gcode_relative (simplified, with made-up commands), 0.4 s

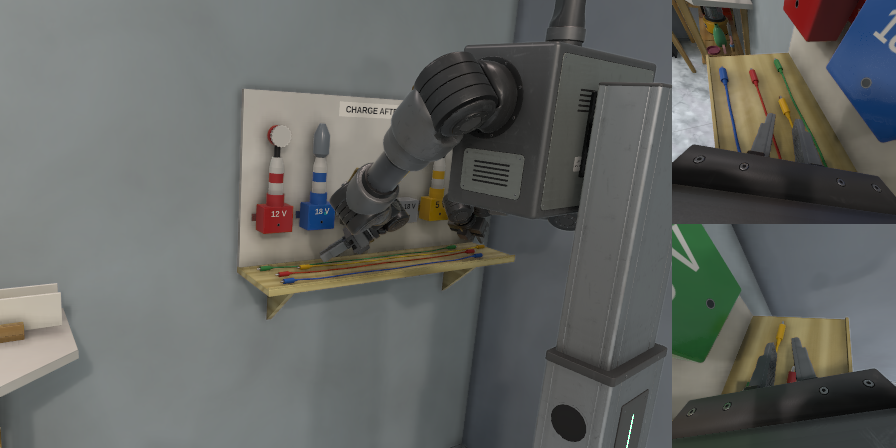R 539 -507 44, 17 -79 -59, -98 -21 -1, 22. L 612 55 42, 48 66 -58, 81 -59 0, 25. Base. Camera -493 957 446, 75 -63 -22, -63 -77 6

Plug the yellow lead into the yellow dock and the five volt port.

T1 G91 G1 X6.1 Y-10.9 Z-7.0
T2 G91 G1 X9.6 Y9.3 Z-6.1
